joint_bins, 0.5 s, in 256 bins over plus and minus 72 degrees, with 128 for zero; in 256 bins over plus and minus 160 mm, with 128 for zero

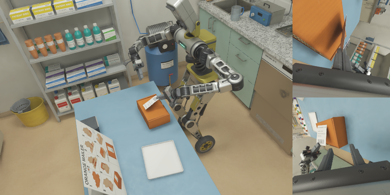R joints 68 32 -63 100 93 -63 -122, 462 20 155, 8 74 -67, 6 -67 -74, 44. L joints 96 93 -111 123 -61 20 47, 432 260 134, 62 -63 -47, 33 -33 88, 0. Torso joints 401. Base. Camera 824 1340 1165, -21 -72 -66, -92 37 -11

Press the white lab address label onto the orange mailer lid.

132 94 117 100 112 141 130 103 126 127 123 126 143 121 109 0 129 128 128 128
